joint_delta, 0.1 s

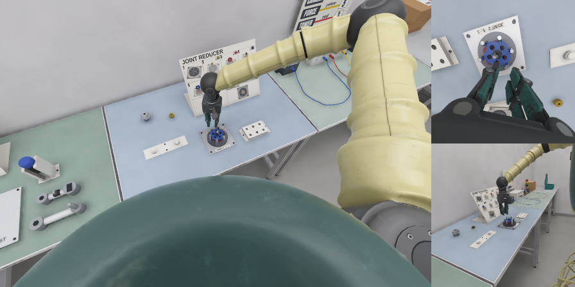R joints 96 35 55 108 85 59 -88, 670 -116 109, 0 -1 -100, 33 94 -1, 23. Torso joints 840. Base. Head -12 60. Camera 117 -14 851, 50 -10 -86, -21 -98 0

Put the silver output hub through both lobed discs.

R488448524453525512526500 T498 B500500500
